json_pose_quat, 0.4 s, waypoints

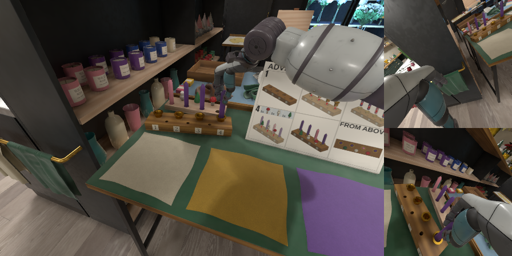R 862 -72 145, 0 2 -100, 88 47 1, 11, tips 22 42 153, 30 72 154, 6 75 154. L 409 599 154, 0 0 -100, -100 0 0, 119, tips 21 13 152, 30 -130 154, 6 -130 154. Base. Head 4 37. Camera 263 6 446, 80 6 -60, 7 -100 0
{"right": {"position": [0.862, -0.072, 0.145], "rotation": [0.003, -0.517, -0.856, -0.009], "gripper": 0.011, "thumb": [0.022, 0.042, 0.153], "index": [0.030, 0.072, 0.154], "middle": [0.006, 0.075, 0.154]}, "left": {"position": [0.409, 0.599, 0.154], "rotation": [0.000, 0.707, -0.707, 0.000], "gripper": 0.119, "thumb": [0.021, 0.013, 0.152], "index": [0.030, -0.130, 0.154], "middle": [0.006, -0.130, 0.154]}, "base": [0.000, 0.000, 0.000], "head": [0.069, 0.647]}

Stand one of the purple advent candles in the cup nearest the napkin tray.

{"right": {"rotation": [0.004, -0.517, -0.856, -0.007], "gripper": 0.014, "thumb": [0.022, 0.041, 0.153], "index": [0.030, 0.073, 0.154], "middle": [0.006, 0.076, 0.154]}, "head": [0.070, 0.646]}
